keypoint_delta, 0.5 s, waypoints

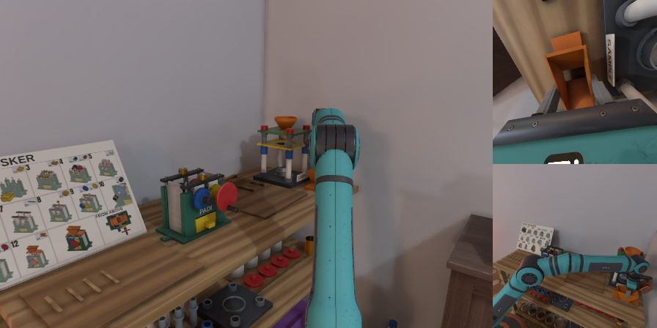R 314 400 1384, 0 100 0, -77 0 64, 55. Base. Camera 464, 0 26 97, 100 0 0

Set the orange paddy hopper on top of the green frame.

R492467486493499506508500494 B500500500
